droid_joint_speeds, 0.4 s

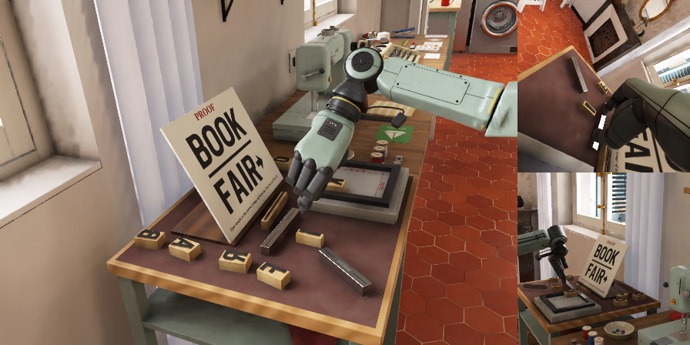R joints 25 9 93 41 -87 -97, 576 -83 71, 31 -6 -95, 35 93 6, 19, tips 20 30 148, 20 83 150, 8 53 89, -13 49 80. Torso joints 740. Base. Camera 547 632 484, 16 -88 -44, -99 -14 -6

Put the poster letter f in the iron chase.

[-0.55, -0.03, -0.03, -0.16, 0.49, 0.56, 0.83, 0.000, 0.000, 0.000, 0.000, 0.000, 0.000, 0.000, 0.000, 0.000, 0.000, 0.000, 0.000, 0.000, 0.000, 0.000, 0.000]
